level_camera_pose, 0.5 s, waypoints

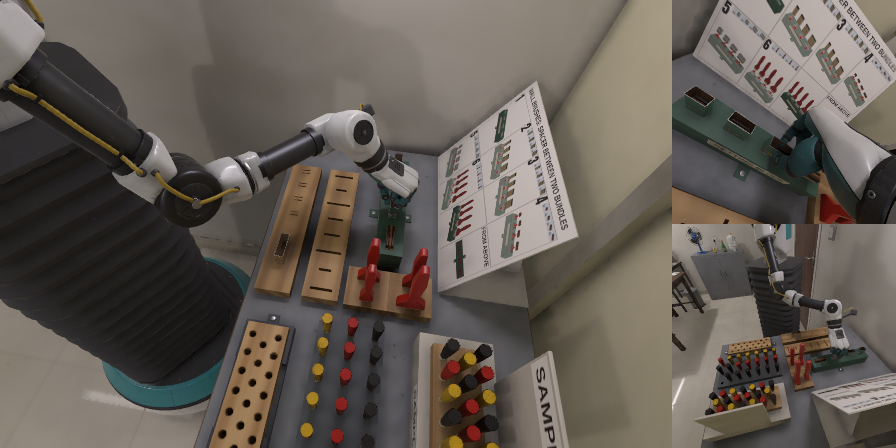R 152 643 529, 2 100 -1, 99 -2 -16, 5, tips 16 33 124, 15 61 125, 6 45 63, -10 43 56, -22 42 51. Base. Camera 704, 2 81 58, 100 -3 0
R538661382502600499599498484005t500500500i500500500m500500500r500500500l500500500 B500500500

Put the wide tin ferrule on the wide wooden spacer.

R538662382502600499599498484000t502519493i504481493
